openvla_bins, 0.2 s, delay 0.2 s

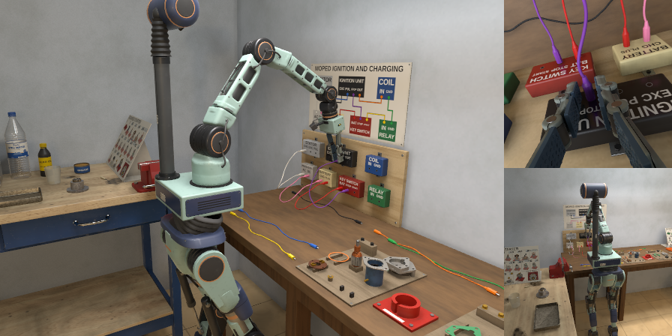R 366 -48 1677, 24 90 37, -51 -21 83, 21. Base. Camera 599, 0 -97 -25

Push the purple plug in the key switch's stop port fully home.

131 121 104 132 129 123 39 128 128 128
